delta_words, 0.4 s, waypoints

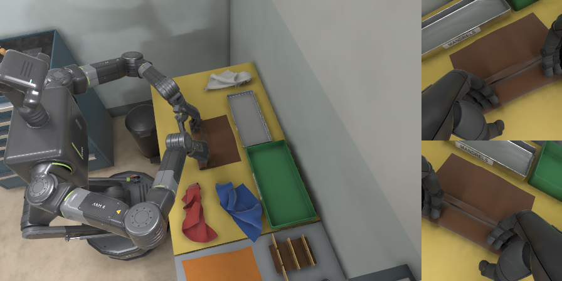R -128 993 542, -35 92 18, 92 31 22, 26, tips 15 26 124, 21 67 125, 3 68 126, -13 68 121, -28 70 109. L -155 994 659, -23 92 -32, -93 -30 -22, 26, tips 15 -26 124, 21 -67 125, 4 -67 125, -13 -68 122, -28 -69 110. Base. Camera 1037, -5 86 52, 100 6 0

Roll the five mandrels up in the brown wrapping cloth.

R right 4 down 1 away 1t500500500i500500500m501500500r500500500l500500500 L right 3 down 2 open 1t500500500i500500500m501499500r500500500l500500500 B500500500
